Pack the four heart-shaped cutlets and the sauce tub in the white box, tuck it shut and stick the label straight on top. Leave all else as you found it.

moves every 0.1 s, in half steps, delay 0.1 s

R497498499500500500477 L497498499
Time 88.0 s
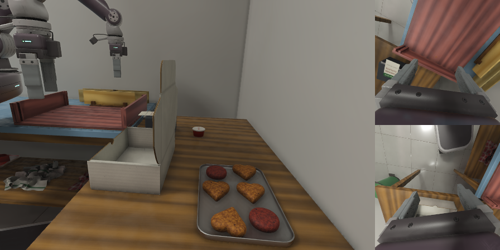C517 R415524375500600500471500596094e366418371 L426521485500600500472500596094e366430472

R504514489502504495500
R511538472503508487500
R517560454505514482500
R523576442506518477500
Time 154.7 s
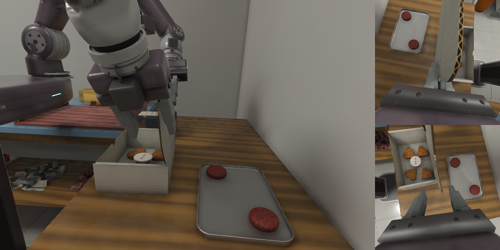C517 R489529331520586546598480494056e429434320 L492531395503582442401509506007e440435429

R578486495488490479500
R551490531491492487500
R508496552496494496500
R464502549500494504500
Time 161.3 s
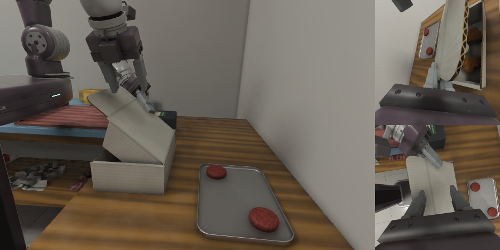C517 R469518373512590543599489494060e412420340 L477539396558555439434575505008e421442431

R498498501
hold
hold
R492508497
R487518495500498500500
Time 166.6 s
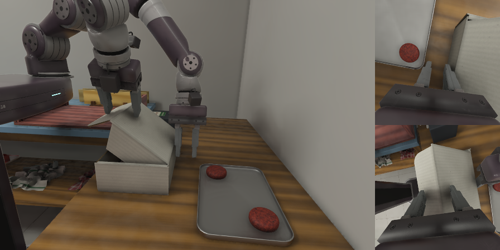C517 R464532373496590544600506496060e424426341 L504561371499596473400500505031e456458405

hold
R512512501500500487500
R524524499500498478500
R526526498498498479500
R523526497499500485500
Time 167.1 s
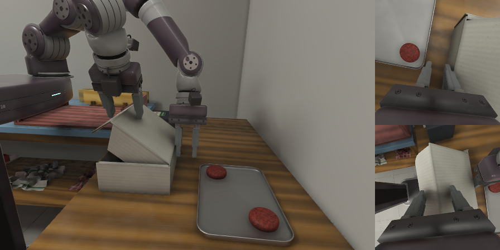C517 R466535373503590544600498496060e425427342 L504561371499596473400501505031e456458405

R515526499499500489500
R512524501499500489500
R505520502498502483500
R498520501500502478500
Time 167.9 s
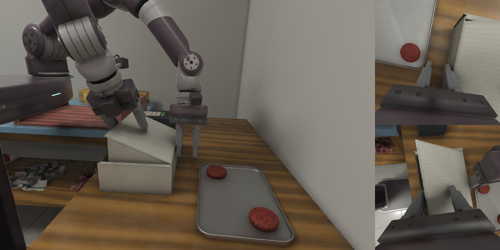C517 R469545373524587543597475496060e423434342 L504560371499596473400501505031e456458405

R496508500
R498502501500500496500
hold
hold
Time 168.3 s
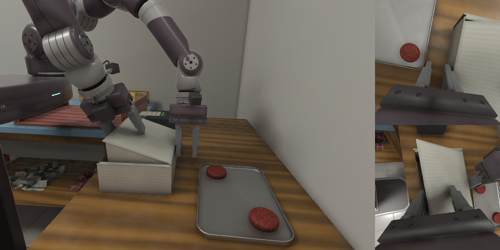C517 R468547373532585542594467496060e418437342 L504560371499596473400501505031e456458405

R495496503498498514508
R487496502497498530517
R486504503496500538500
R485508501494500537500
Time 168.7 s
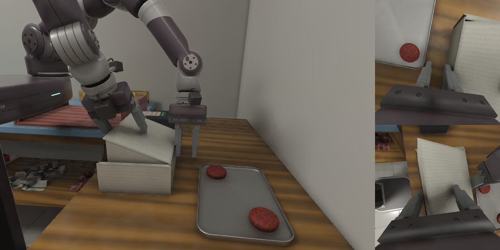C517 R467546373522588542597477497078e423434343 L504561371499596473400500505031e456458405

R485514501489500532500
R487516502486500527500
R490518503487500520500
R495518503487500513500
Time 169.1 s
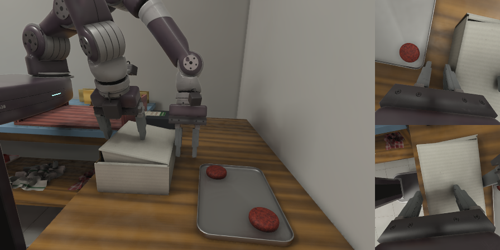C517 R465548373502594535600499498078e432434346 L504561371499596473400500505031e456458405

R496518502488500508500
R498514501490500503500
R498508501
hold
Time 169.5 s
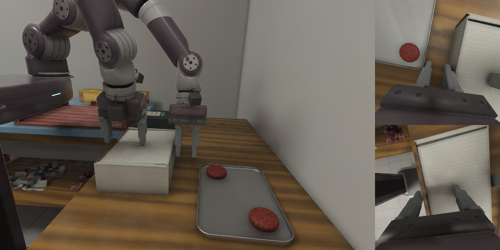C517 R465552373496596527600505497077e435436349 L504561371499596473400500505031e456458405

hold
R496490496486498503500 L508478521500500496500
R495474489472498503500 L517458543504504489500
R497456495467498501500 L514452569511514486500
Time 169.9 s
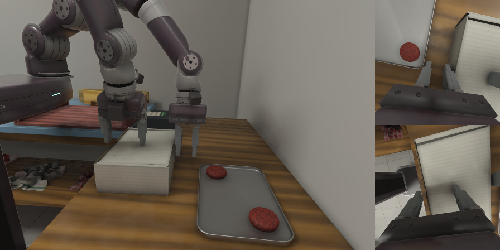C517 R464551372496597522600505498077e434435351 L505559373500596473400502505031e456457406

R498448501465496497460 L508458588519524488500
R500456504476490496460 L506462598522528491500
R501470511492482497473 L506462602522530491500
R502478517499472498500 L508462601525530492500
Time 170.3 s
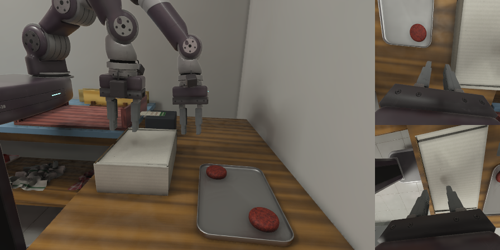C517 R464542372497600500600503500037e428430356 L508550390506598483403509521031e453448413

R502480521501466497500 L507462599525528492500
R502484526501464497500 L507462599524528490500
R503488532501464497500 L508462597522528491500
R503490534500466500500 L506470580521524492500
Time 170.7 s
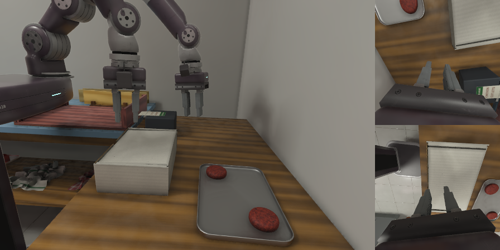C517 R465538376499600500597501524032e425429357 L510542412511599498410511542031e449441421

R503490532500466500500 L502478559515518495500
R503492525501472497500 L500486531510510497500
R500494518501480497500
R500496509502490499500 L499498498
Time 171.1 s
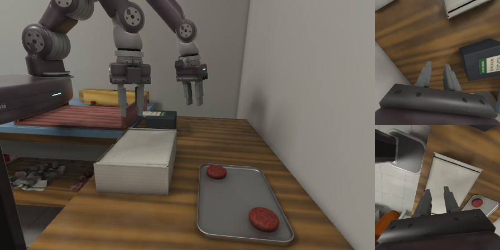C517 R466537383500600499588501547032e425430360 L511537425515599506417509555031e447438425

hold
hold
R497500499500500500500 L497498499
hold
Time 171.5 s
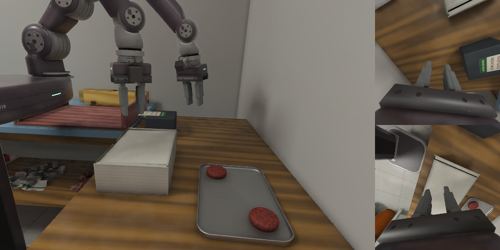C517 R467536385500600500586500551032e425430361 L511537425515599507417509555031e447438425

hold
R498498496
L498498496
hold
hold
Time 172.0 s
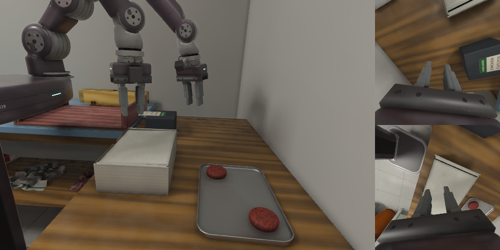C517 R467536385500600500586500551032e425430361 L511537425515599507417509555031e447438425

hold
B497497500
B489489500
B477479500
B467470500
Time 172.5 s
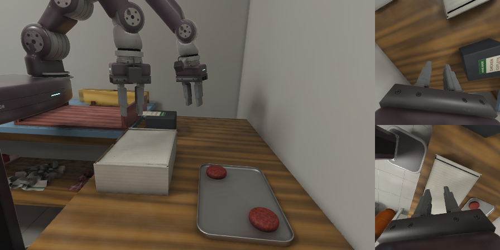C517 R465537384499600499586501551032e423430359 L510538424515599507417509555031e445438423

B462464500
B461463500
B464467500
B472474500
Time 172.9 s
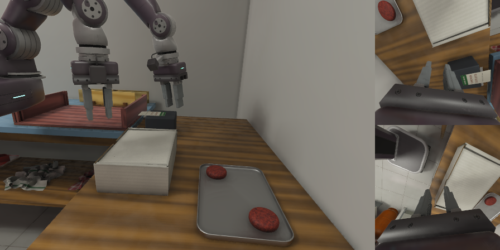C517 R447536369500600500586500551032e406429346 L492536409516599507417509555031e428438410

B484484500
hold
R504502504
hold
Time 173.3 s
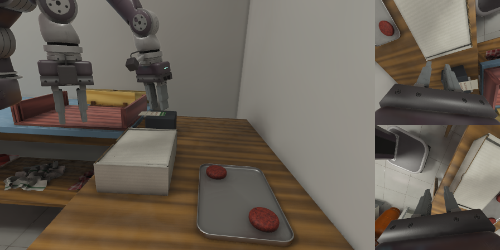C517 R439536362500600500586500551032e398430339 L483537402516598507417509555031e420438403

hold
hold
L494494496
hold
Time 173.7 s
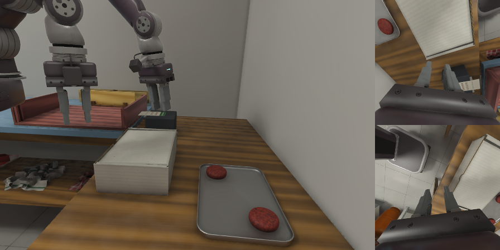C517 R440536363500600500586500551032e398430339 L484537403515599507417509555031e420438403

hold
hold
hold
R508512530507494488500 L498492501502510499488
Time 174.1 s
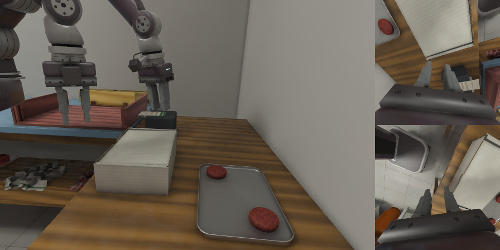C517 R440537363500600500586500551032e398430339 L484537403515599507417509555031e420438403

R519526562516490474500 L501488502504520500500
R523530578521488470500 L504484504504528500500
R523524578522486471500 L504482504506532499500
R521518579522486471500 L504480504506536499500
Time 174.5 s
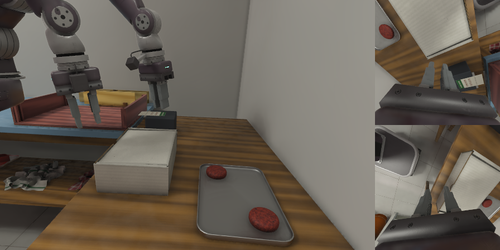C517 R444541373514599509582484555032e398432343 L485535404516598507425508566019e419437403

R517514581523488471500 L505480502506536499500
R514510582525488470500 L506480504506536499500
R511506581526488472500 L504480504506536499500
R507502581524488472500 L504480504506534499500
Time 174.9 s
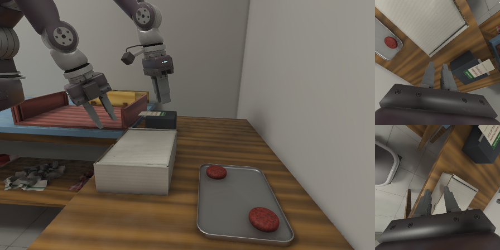C517 R448545390532591526570459558032e398437350 L486531405519598507446504584019e418436404

R505496582526488472500 L504482504506532499500
R502492581527488473500 L504484503504526500500
R499490579527488473500 L502490499504518498500
R499486574530490474500 L499494498502510499500
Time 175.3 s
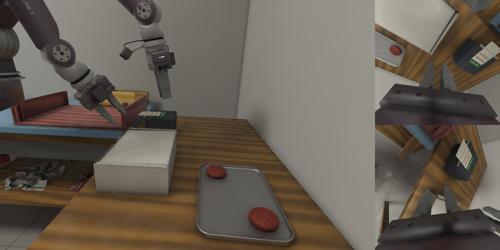C517 R451545408545577545555436554032e398442357 L488528406521598506467501594019e417434405

R497482571530490474500 L497496499
R496478564527492473500 L499496498500502500500
R498474559529494472500
R499472552530496474500
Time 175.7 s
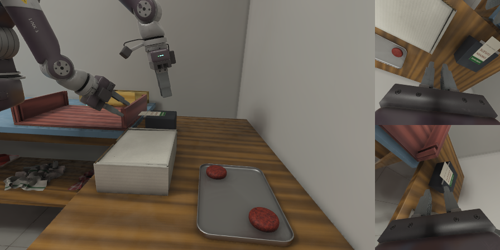C517 R451542423555557561538418543032e397449363 L488527406522597506472500596019e416434405

R498470546530498474500 L497498499
R497468539530500474500
R498468532530502474500
R495474527529504477500
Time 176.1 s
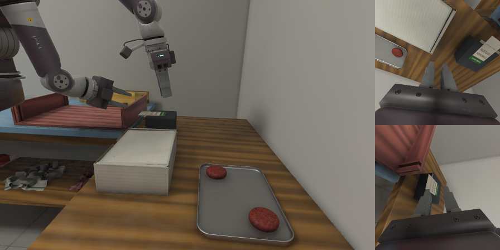C517 R451536434562532571521405524032e396456369 L488527406522597506472500596019e416434405

R495490518524506481500
R500528504513510487500
R504558494505514493500
R504546494501510497500
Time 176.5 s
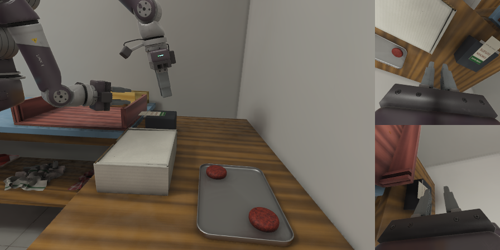C517 R451535438569511572508401508032e395466374 L488527406522597506472500596019e416434405

R500518496500504500500
hold
hold
R499498498
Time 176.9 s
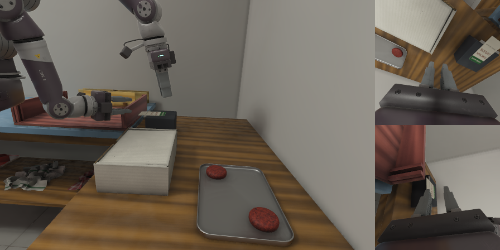C517 R452542437572510569507401507032e395473376 L488527406522597506472500596019e416434405

hold
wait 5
R505514502
R512530505
R517534507
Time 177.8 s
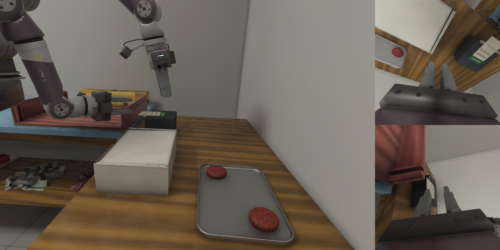C517 R453543438572510569508401507032e395474377 L488527406522597506472500596019e416434405

R519528511
R520520517
R520510519
R520504519
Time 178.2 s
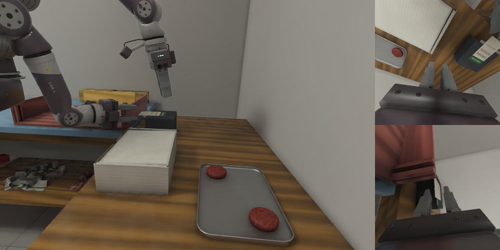C517 R457550441572510568508401507032e398482377 L488527406522597506472500596019e416434405

R518504518500500500468
R512502512
R504498504
hold
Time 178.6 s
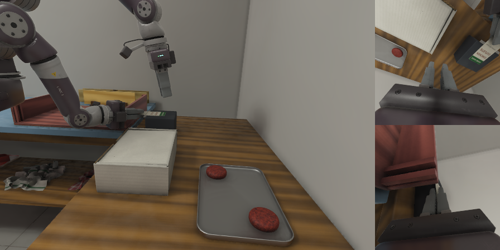C517 R461551445572510568507401507001e399486377 L488527406522597506472500596019e416434405

hold
hold
hold
R496480500
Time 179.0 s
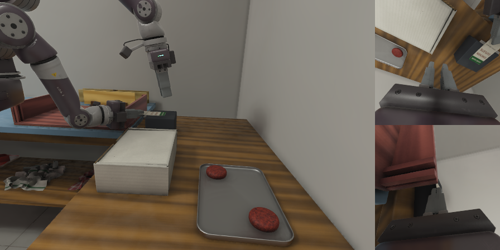C517 R461551445572510568507400506000e399486377 L488527406522597506472500596019e417434405

R490458498
R477444494
R469436482
R477448453
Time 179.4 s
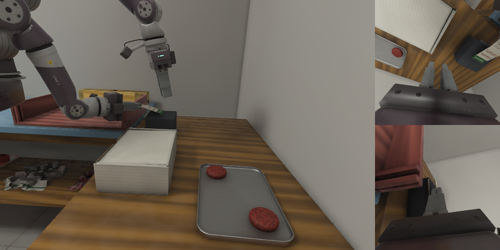C517 R459542444572510569508401507000e397478377 L488527406521597506472500596019e416434405

R492464421
R508482403498502501500
R515494399
R517498398
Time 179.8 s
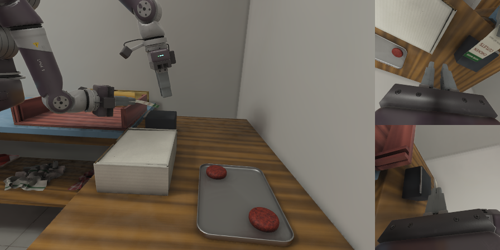C517 R458536427572512568508401508000e399466371 L488527406521597506472500596019e417434405

R518498395
R518498395500502500500
R518498395
R516498396499500503500
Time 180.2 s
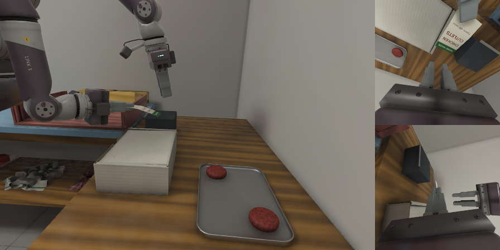C517 R461536405573512567509401509000e407463360 L488527406522597506472500596019e416434405

R515500395
R516500396500502500500
R516498401
R512498420
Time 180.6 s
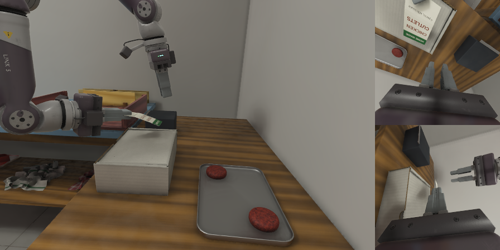C517 R465536383573513567510401509000e415461344 L488527406522597506472500596019e416434405

R508500445500500500500
R505498469
R500498487
hold
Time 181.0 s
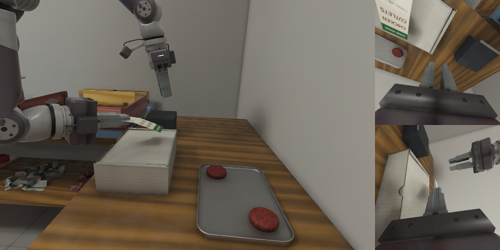C517 R467536373573513567510401509000e420461334 L488527406522597506472500596019e416434405

hold
R499498498
hold
R499502498 L497500495
R498520501 L497514475500508504500
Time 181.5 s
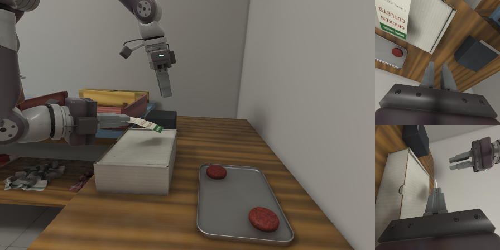C517 R467537373573513567510401509000e420461333 L488527406522597506472500596019e416434405

R499540498 L495532453500516509500
R501546497 L495546431498522514500
R499540498 L495554418497528517500
R495530498 L493558414497530517500
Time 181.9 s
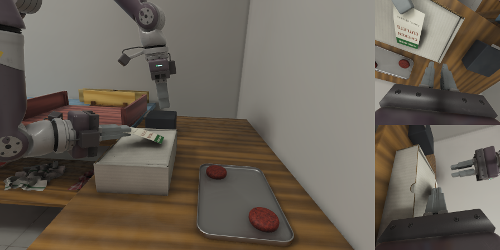C517 R467545373573513567510401509000e422468334 L487535394514599503484499599019e420438401

R493522499 L492556417496526515500
R495512498 L493548432496518511500
L496542451498512505500
L498536463
